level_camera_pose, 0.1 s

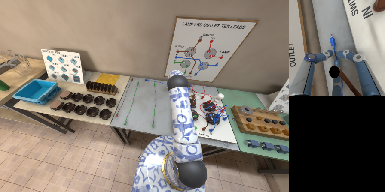R 387 689 650, 59 76 28, -68 65 -35, 18, tips 0 -20 147, 11 3 144, -17 10 147. Base. Head 12 52. Camera 717, 0 78 62, 100 0 0
R597672412559576528432565465018t500500500i500500500m500500500 B500500500 E500500

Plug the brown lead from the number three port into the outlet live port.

R597670413561575526432567469027t500499500i509511504
